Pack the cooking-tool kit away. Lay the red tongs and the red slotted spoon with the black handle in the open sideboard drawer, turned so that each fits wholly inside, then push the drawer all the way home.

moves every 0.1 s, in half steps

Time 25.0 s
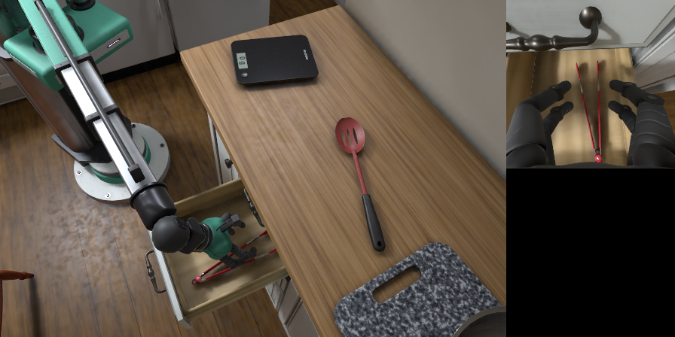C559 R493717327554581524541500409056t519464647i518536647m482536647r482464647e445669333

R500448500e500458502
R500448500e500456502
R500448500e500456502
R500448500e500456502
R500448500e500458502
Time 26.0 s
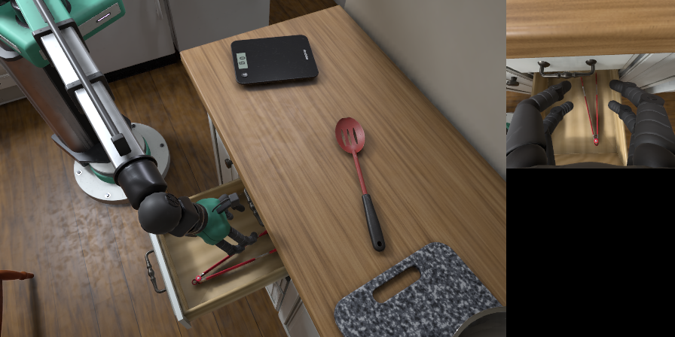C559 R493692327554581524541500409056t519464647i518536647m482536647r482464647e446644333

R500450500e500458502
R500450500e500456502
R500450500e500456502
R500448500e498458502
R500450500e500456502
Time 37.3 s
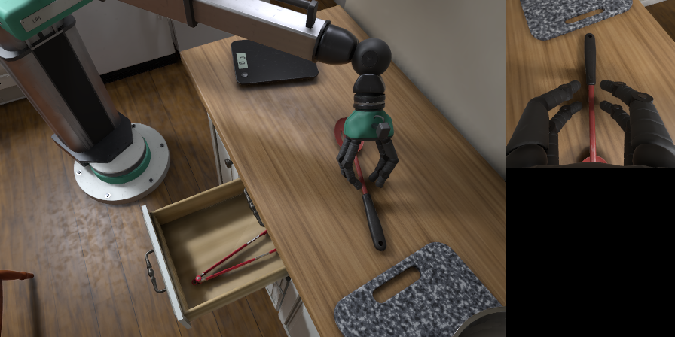C559 R560666343506576436401500490028t519478647i518522647m482522647r482478647e534619394

R501506504504498501500
R500502502
hold
hold
Rt500510500i500491500m500491500r500509500
Rt500514500i500490501m500490501r500510501
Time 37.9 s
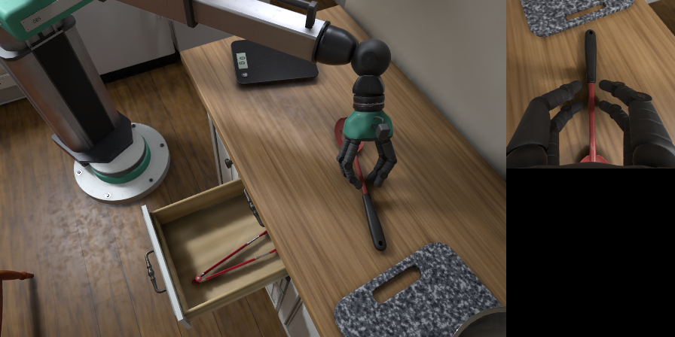C559 R560667344507577437401500489019t519483647i518518647m482518647r482482647e533619394

Ri500489500m500489500r500511500
Ri500492499m500491499r500511499
Rm500490498r500512498
Rm500491499r500512498
Rm500488498r500514497
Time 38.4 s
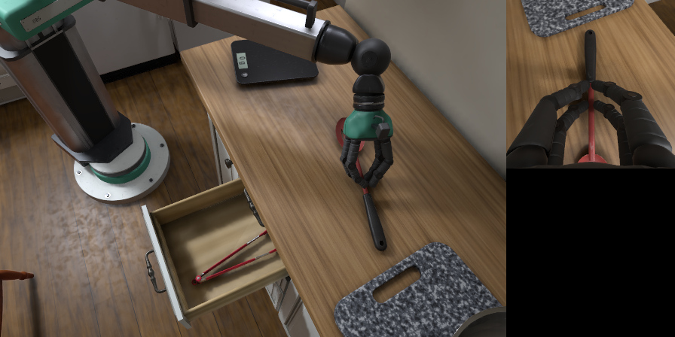C559 R560666344507577437401500489001t519492647i518509646m482511648r482490648e533619394

Ri500499500m500486495r500515494
Rm500484493r500515493
Rm500485493r500513494
Rm500486493r500511494
hold
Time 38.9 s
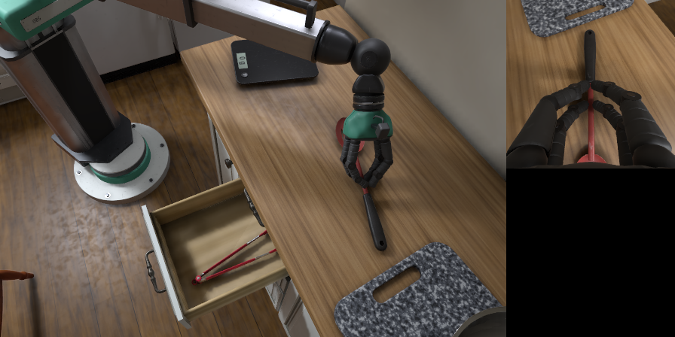C559 R560666344507577437401500489000t519492647i518508646m482510648r482490648e533619394

R500500498m500487493r500511494
R500490498r500513493e500488498
R500474498m500487493r500515493e500472498
R500456500e500462502
R500450502e499456504
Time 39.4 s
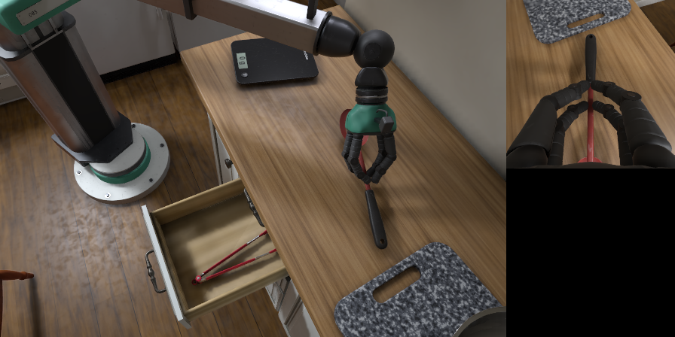C559 R560660343507577436401500489000t519492647i518508646m482509646r482489647e533614394

R500450500e499456504
R500458500e500456498
R500474500e500472498
hold
hold
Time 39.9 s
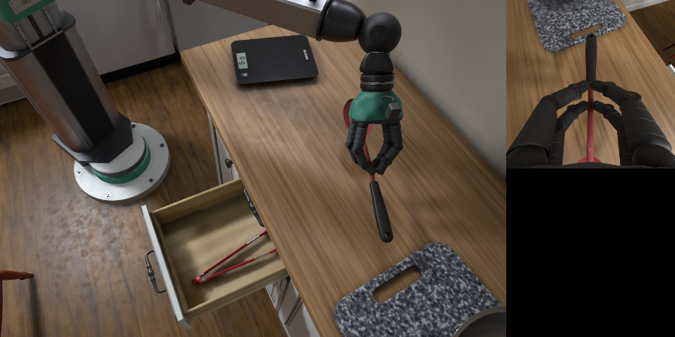C559 R560653344507577437401500489000t519492647i518508646m482509646r482489647e533605394

R488498498498496500500
R472494495496492497500
R453490492495486495500
R439486488491482494500
R421480485489478492500
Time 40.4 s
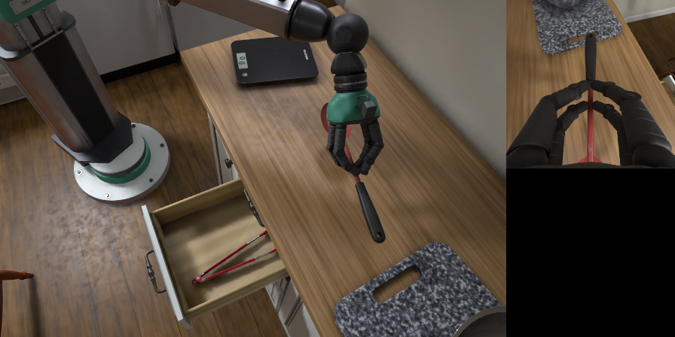C559 R549650341517573434403502478000t519492647i518508646m482509646r482489647e519605394

R408478483487474492500
R401476484485470491500
R400474482485470491500
R400474480486472490500
R402474480486472490500
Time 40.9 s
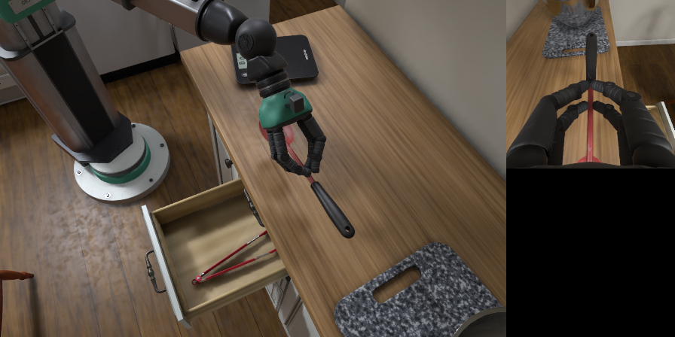C559 R522643336541562433413506452000t519492647i518508646m482509646r482489647e480605392

R402472482485470491500
R402472482485472491500
R402472480485472491500
R404472480485472491500
R404472478485472491500
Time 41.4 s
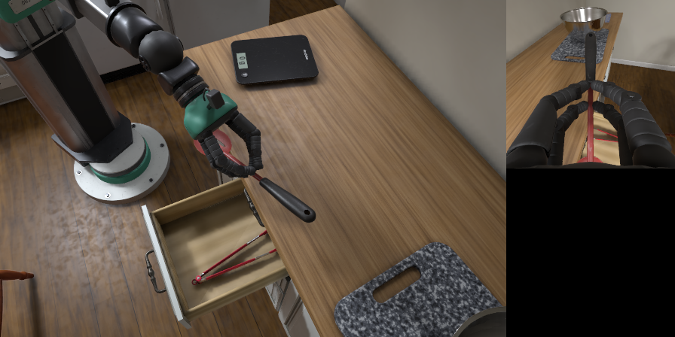C559 R496635331563549440429504429000t519492647i518508646m482509646r482489647e443605387

R406472481485472491500
R418476482487474492500
R433480487489478494500
R453486490491484494500
R469490493494490497500
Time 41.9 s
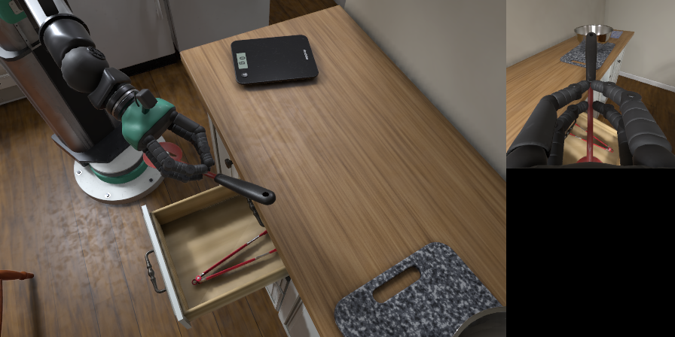C559 R477629327577539449445500417000t519492647i518508646m482509646r482489647e417606380

R487494496
hold
R502500502500500500500
R500500500
hold
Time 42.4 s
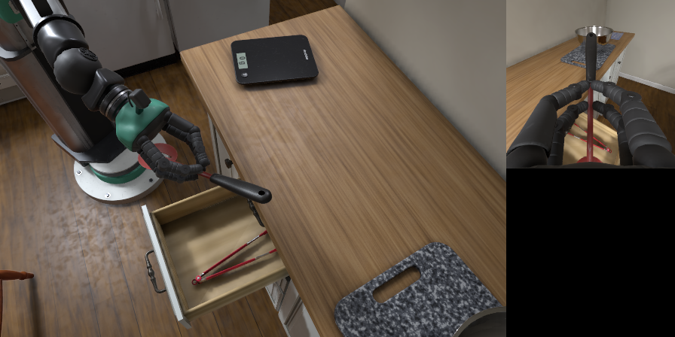C559 R476629327578538450446500416000t519492647i518508646m482509646r482489647e414605379

R500504500
R500510500e500510500
R500518500e500518500
R500524500e500524500
R500530500e500530500
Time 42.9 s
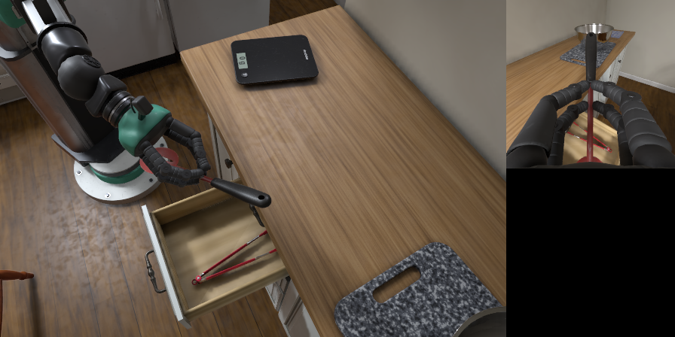C559 R476633327578538450446500416000t519492647i518508646m482509646r482489647e414609379

R500536500e500536500
R500544500e502540500
R500550500e502544500
R502554500e502544498
R500554500e502544498
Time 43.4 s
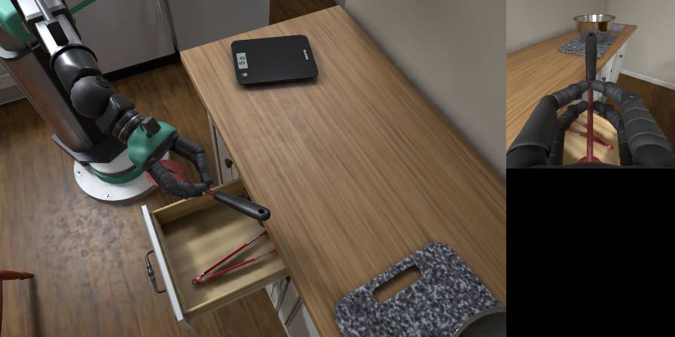C559 R476646327577540450446500416000t519492647i518508646m482509646r482489647e415620378

R500552500e500542500
R500550500e500542500
R500548500e500544500
R500550500e500544500
R500550500e500544500
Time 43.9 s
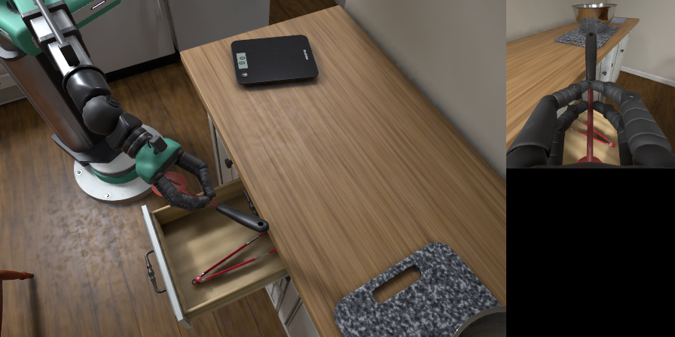C559 R476659327577540450446500416000t519492647i518508646m482509646r482489647e415633378

R500548500e500544500
R500548500e500544500
R500550500e500544500
R500550500e500544500
R500546500e500544500
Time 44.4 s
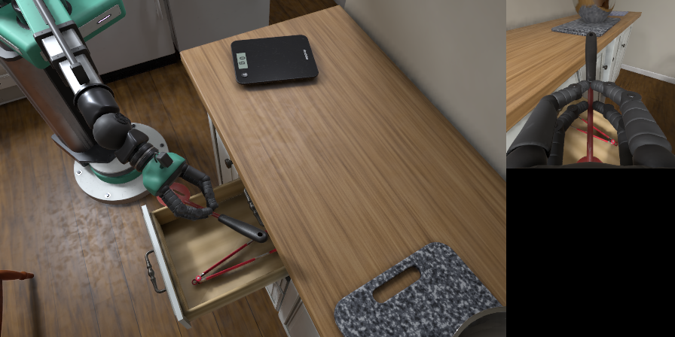C559 R476671327577540450446500416000t519492647i518508646m482509646r482489647e415645378

R500548500e500544500
R500550500e500542500
R500550500e500544500
R500550500e500544500
R500550500e500542500
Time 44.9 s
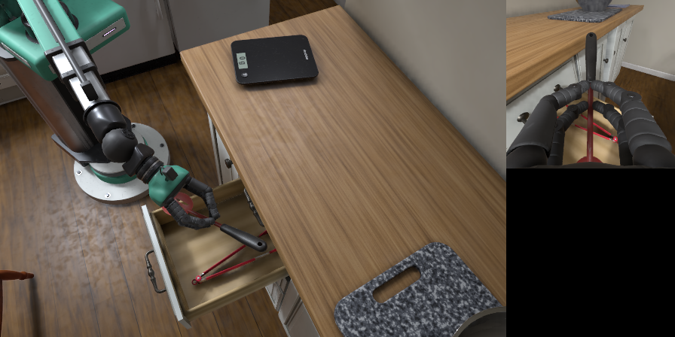C559 R476684327577540450446500416000t519492647i518508646m482509646r482489647e415658378

R500550500e500542500
R500550502e500544500
R500548502e500544500
R500546500e500542500
R500550498e500542498
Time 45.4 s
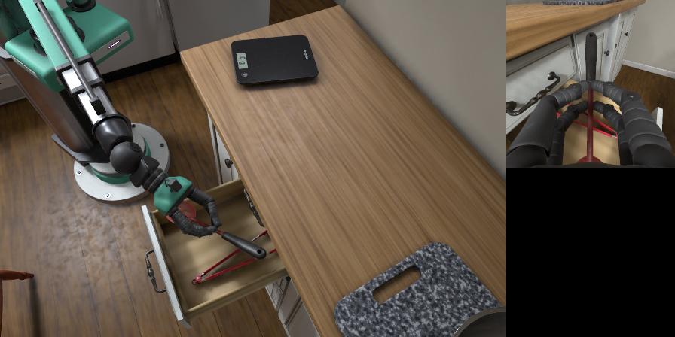C559 R476696327577540450446500416000t519492647i518508646m482509646r482489647e415670379

R500548500e500542498
R500548500e500544500
R500550500e500544500
R500548500e500544500
R500548500e500542500
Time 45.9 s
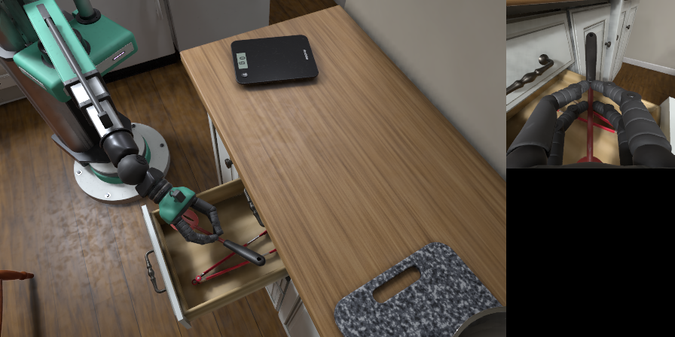C559 R476708327577540450446500416000t519492647i518508646m482509646r482489647e415683378

R500550500e500544500
R500550500e500544500
R500546500e500544500
R500540500e498544502
R500532500e498538502
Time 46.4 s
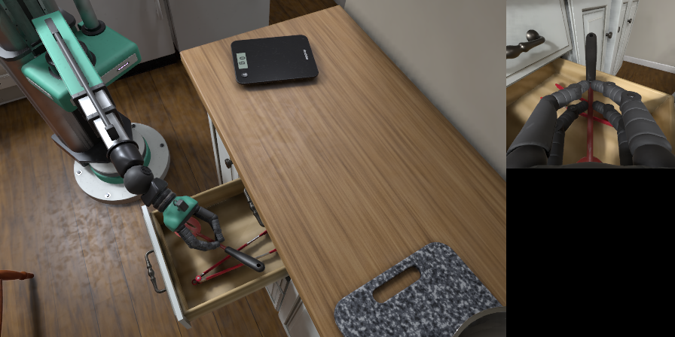C559 R476720327577539450446500416000t519492647i518508646m482509646r482489647e415695379

R500524500e498526502
R500514500e498516500
R500508500e500508500
hold
hold
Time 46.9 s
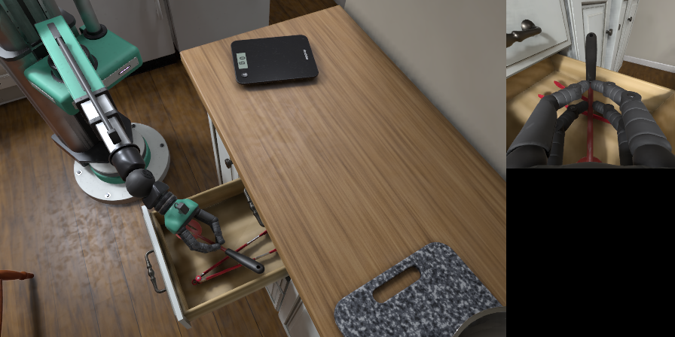C559 R476723327578538450446500416000t519492647i518508646m482509646r482489647e415699379

hold
R502510500503498505500
R504520501505496509500
R510528502508490513500
R515532507510482516500
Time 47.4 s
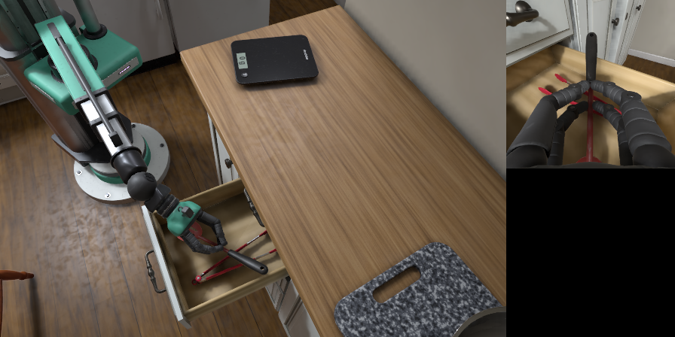C559 R478728328577546456451500413000t519492647i518508646m482509646r482489647e416699376

R518530513508476515500
R519524517506472513500
R519520521504470511500
R518516523503470509500
R518514525503468509500
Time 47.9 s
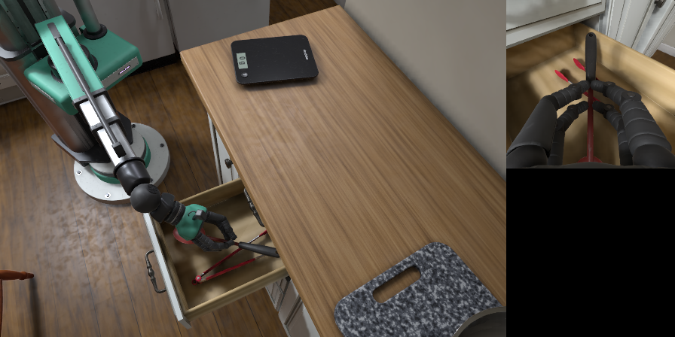C559 R483734334580556480476499403000t519492647i518508646m482509646r482489647e420699368

R516514527503468509500
R512512528503470507500
R510510528501470506500
R510512528499468506500
R510512528501468508500
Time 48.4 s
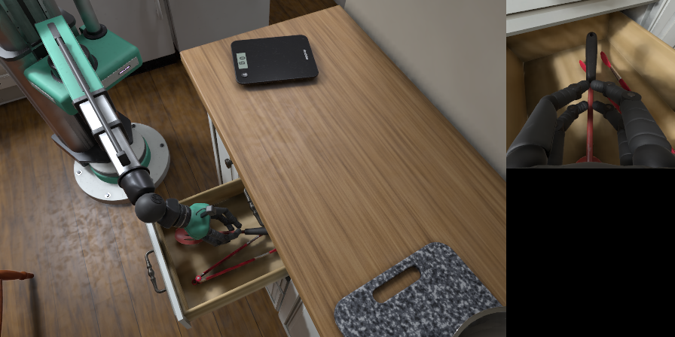C559 R486737343579562504506500400000t519492647i518508646m482509646r482489647e424699362

R507512530501468508500
R503514529499470508500
R501516529498470510500
R502518527498472512500
R503518521496478512500
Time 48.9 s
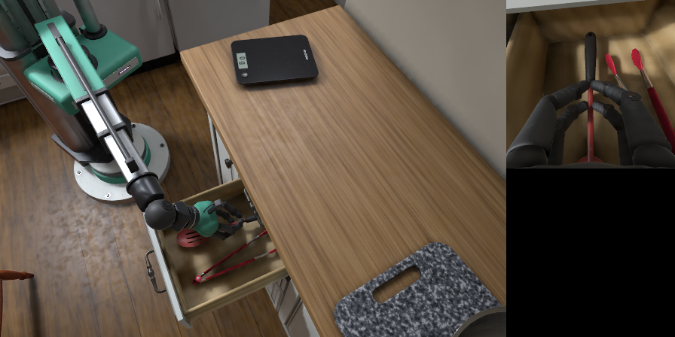C559 R487742351569569523532500405000t519492647i518508646m482509646r482489647e430699357

R500516514496486512500
R501514508496492510500
R501512504497494508500
hold
R500502500500500502500
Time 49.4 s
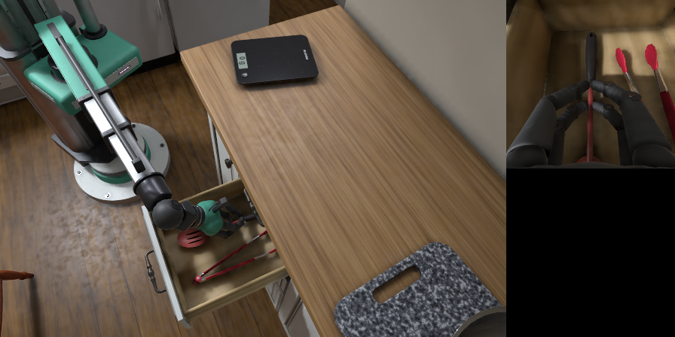C559 R487745352562574526538500408000t519492647i518508646m482509646r482489647e434699357

hold
hold
R500500500m500499500r500502500
Rr500501500
Rt500499500i500501500m500501500r500499500
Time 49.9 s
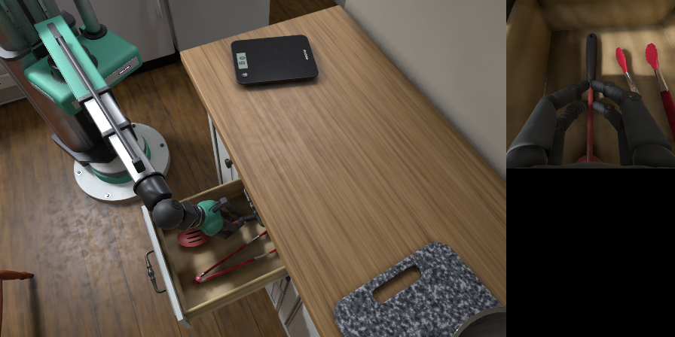C559 R487745353562574526538500408000t519492647i518508646m482511647r482488648e434699357

Rt500497500i500503500m500501499r500499499
Rt500496500i500504500m500503499r500497499
Rt500495500i500505500m500504500r500496500
Rt500488500i500512500m500511500r500489500
Rt500488500i500512500m500511500
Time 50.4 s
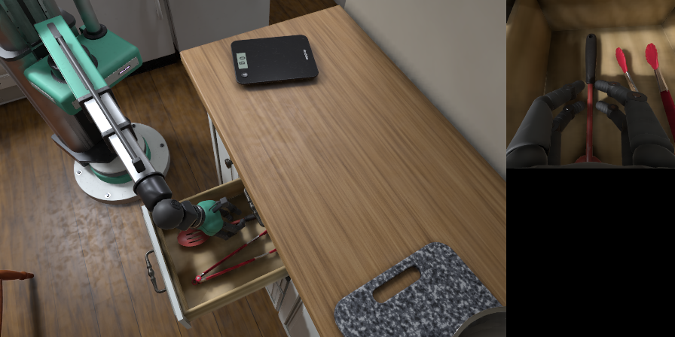C559 R487745353562574526538500408019t519482647i518517646m482518646r482481647e434699357

hold
Ri500505500
hold
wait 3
R500496500
R500484500e500484500
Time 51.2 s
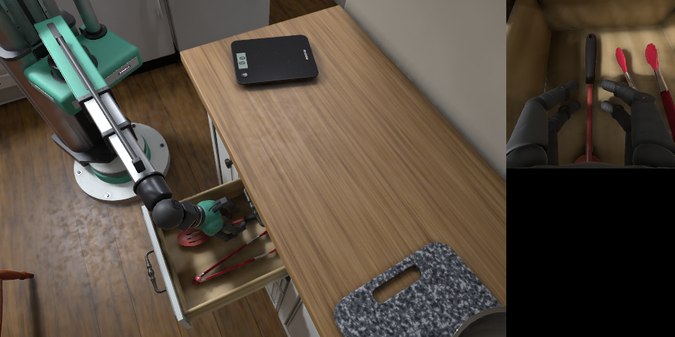C559 R487745353562574526538500408032t519476647i518524646m482524646r482476647e434699357

R500466500e500468500
R500452500e498458500
R500444500e494454499
R500446500e494456499
R500448500e496456499
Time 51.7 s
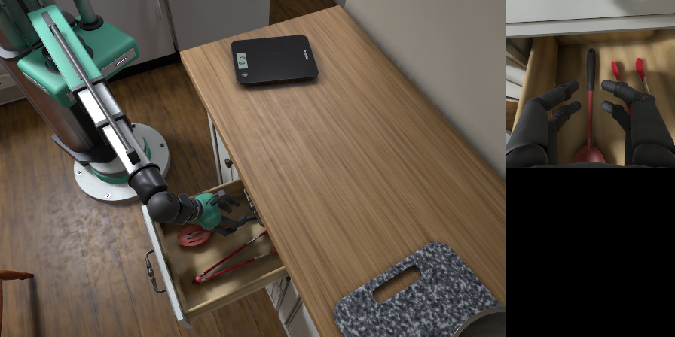C559 R487733353563573526538500408032t519476647i518524646m482524646r482476647e434688357

R500454500e500456500
R500466500e504460503
hold
hold
hold
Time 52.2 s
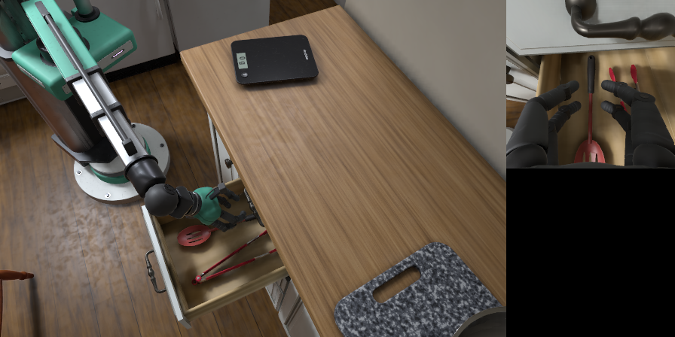C559 R487726352562574526538500408032t519476647i518524646m482524646r482476647e434680357

R500500500
hold
R496498499t500506499i500495500m500495500r500506499
R486492498501502494500
R471484493504504490500t500505500r500506500
R449474490507508483500t500504500i500495500m500495500r500505500
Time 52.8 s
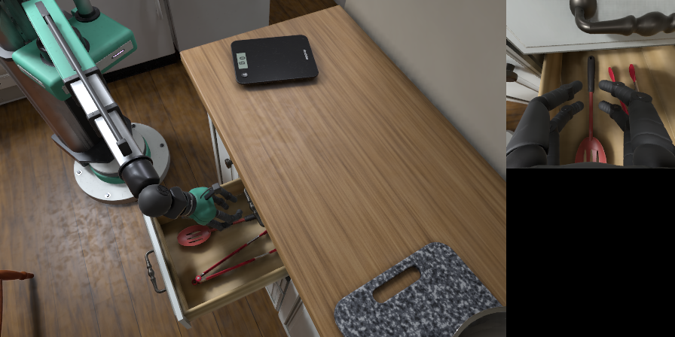C559 R484724352565571526537500407022t519481646i518520646m482520646r482481646e430681357

R433464487508510477500t500504500i500495500r500505500
R422456483508512473500t500504500i500495500m500495500r500505500
R420454481508512473500t500504500i500495500m500495500r500505500
R416462482508512479500t500504500i500495500m500495500r500505500
R412474480504512487500t500504500i500495500m500495500
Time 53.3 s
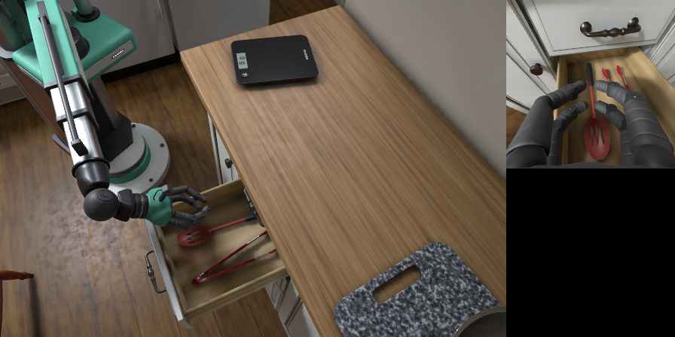C559 R463713347582553522526500404009t519488646i518513647m482513646r482489647e402681356

R411488477503512492500t500503499i500494498m500495498r500506498
R409496477500510498500t500512495i500482492m500482492r500518492
R409500477500510500500t500504499i500494498m500494498r500506498
R407502477500512500500t500508496i500488494m500487494r500513494
R409502477500512502500t500498501i500502501m500501501r500499501
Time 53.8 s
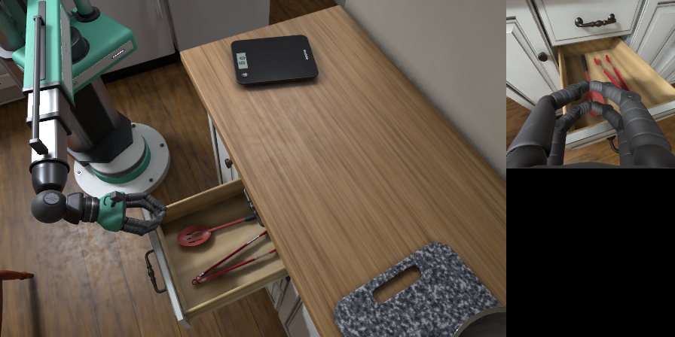C559 R438711341586550513516500401000t519493645i518505644m482507645r482495645e378681356

R411504477500512502500i500505503m500503502r500495502
R417514476499510508500i500505502
R429526478499508516500t500499501
R454542482498504526500i500501500r500499500
R479552491497500532500
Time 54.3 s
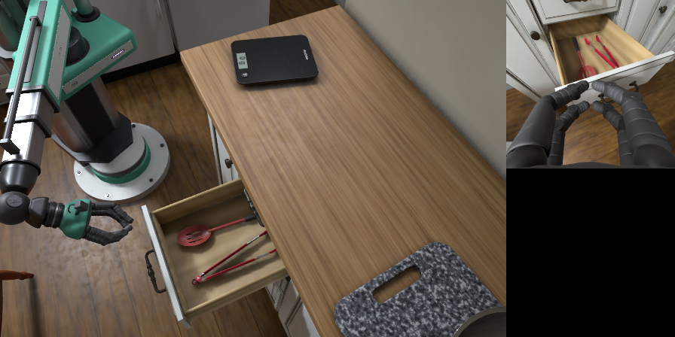C559 R418717335580559506508500400003t519490647i518510646m482509647r482490647e364681356

R502554498496500534500
R514548502496500534500
R515536505498500526500
R513524504499500518500
R515512507500500510500
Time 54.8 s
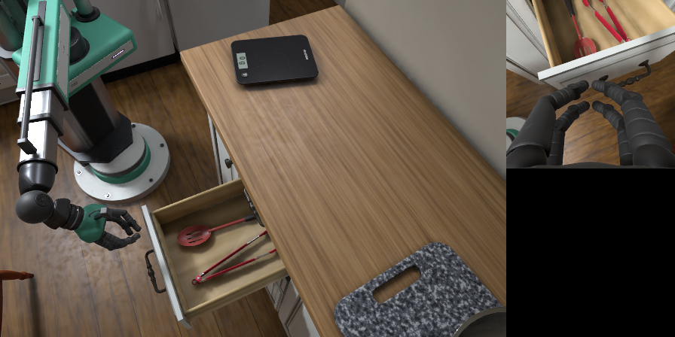C559 R419728335563578505508500400003t519490647i518510646m482509647r482491647e374681356

R519504509
R524500512
R534500516
R545500520
R551500523
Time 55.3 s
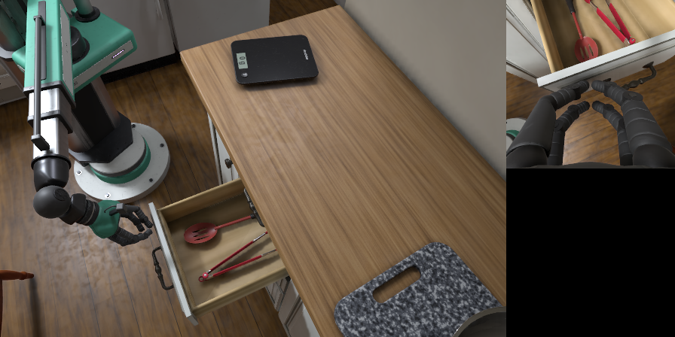C559 R427729339561579505508500400003t518491646i518510646m482509647r482491647e382681359

R560500528
R566500529
R568500531
R568500531
R570500532
